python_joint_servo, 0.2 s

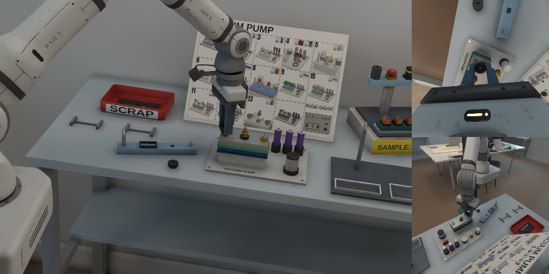R joints 50 44 86 -1 50 17, 456 -474 104, 0 -2 -100, 92 39 0, 25. Torso joints 480. Base. Camera -1063 -479 863, 89 3 -46, 7 -99 7
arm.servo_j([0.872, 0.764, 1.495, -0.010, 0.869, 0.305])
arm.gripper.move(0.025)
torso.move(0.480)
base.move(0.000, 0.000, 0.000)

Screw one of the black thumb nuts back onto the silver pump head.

arm.servo_j([0.872, 0.762, 1.502, -0.004, 0.864, 0.833])
arm.gripper.move(0.016)
